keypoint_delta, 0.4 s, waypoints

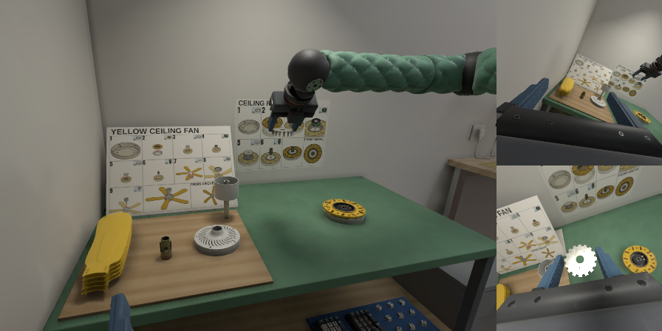R 101 112 764, -13 68 72, 98 0 17, 60. L -160 202 166, -37 -8 93, 92 -20 35, 110. Base. Camera 416, 1 29 96, 100 -3 0

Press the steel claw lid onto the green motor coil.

R648513540510501499481501498 L500500500500500500500500500 B500500500
